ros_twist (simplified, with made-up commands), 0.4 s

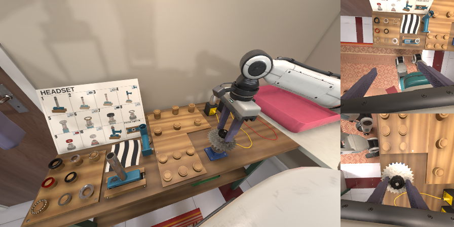R 316 -370 136, -1 0 -100, 93 -36 0, 53. L 303 154 385, 0 0 -100, 0 -100 0, 128. Base. Camera 145 -39 485, 68 -35 -64, -46 -89 0

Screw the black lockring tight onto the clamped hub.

right_twist: {linear: {x: 0.000, y: 0.000, z: 0.000}, angular: {x: 0.00, y: 0.00, z: 2.06}}
right_gripper: {position: 0.053}
left_twist: {linear: {x: 0.000, y: 0.000, z: 0.000}, angular: {x: 0.00, y: 0.00, z: 0.00}}
left_gripper: {position: 0.128}
cmd_vel: {linear: {x: 0.000, y: 0.000}, angular: {z: 0.000}}
